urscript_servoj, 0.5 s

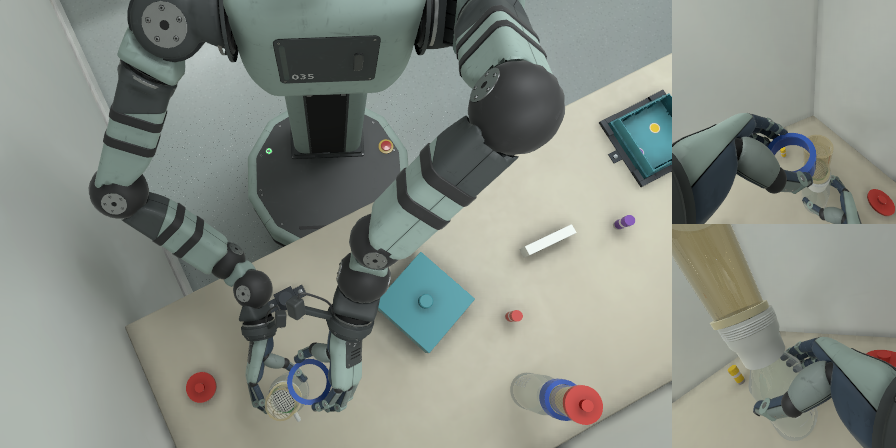R joints 48 33 83 83 -39 39 -38, 613 -96 861, 65 67 -35, 71 -70 -1, 64, tips 13 1 104, 18 77 105, 3 78 105, -11 77 102. L joints 133 -3 37 103 23 21 48, 579 -46 1062, 24 -61 -75, -93 -37 0, 59, tips 13 -6 104, 18 -77 106, 3 -77 105, -11 -73 102. Torso joints 784. Base. Camera 526 -10 1906, -21 2 -98, 4 100 1
servoj([0.8411, 0.5699, 1.4532, 1.4523, -0.6794, 0.6784, -0.6693]) # right
rq_move(54) # right
set_thumb([0.013, 0.001, 0.104]) # right
set_index([0.018, 0.077, 0.105]) # right
set_middle([0.003, 0.078, 0.105]) # right
set_ring([-0.011, 0.077, 0.102]) # right
servoj([2.3155, -0.0454, 0.6393, 1.7942, 0.3977, 0.3702, 0.8445]) # left
rq_move(68) # left
set_thumb([0.013, -0.006, 0.104]) # left
set_index([0.018, -0.077, 0.106]) # left
set_middle([0.003, -0.077, 0.105]) # left
set_ring([-0.011, -0.073, 0.102]) # left
set_torso([0.784])
set_base([0.000, 0.000, 0.0000])

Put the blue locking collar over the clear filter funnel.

servoj([0.8328, 0.5958, 1.4333, 1.4997, -0.7216, 0.6885, -0.6926]) # right
rq_move(100) # right
set_thumb([0.013, 0.025, 0.103]) # right
set_index([0.017, 0.065, 0.106]) # right
set_middle([0.003, 0.073, 0.105]) # right
set_ring([-0.010, 0.074, 0.102]) # right
servoj([2.3167, -0.0462, 0.6403, 1.7958, 0.3994, 0.3711, 0.8463]) # left
rq_move(114) # left
set_thumb([0.013, -0.022, 0.103]) # left
set_index([0.018, -0.070, 0.107]) # left
set_middle([0.004, -0.069, 0.104]) # left
set_ring([-0.010, -0.070, 0.102]) # left
set_base([0.013, 0.007, -0.0052])
